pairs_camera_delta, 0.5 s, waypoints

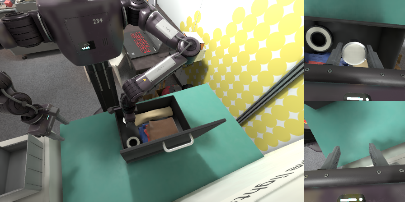R -364 121 609, 22 55 81, 6 82 -57, 62. L -138 111 827, -19 60 78, -32 -79 53, 48. Base. Camera 848, 6 -58 -82

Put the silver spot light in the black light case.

R: position x=+0 y=+0 z=+0 | L: position x=-2 y=+21 z=+30 rotation rx=-0.1 ry=+0.0 rz=+0.0 grip=-10 | base forward=+0 left=+0 turn_left=+0.0
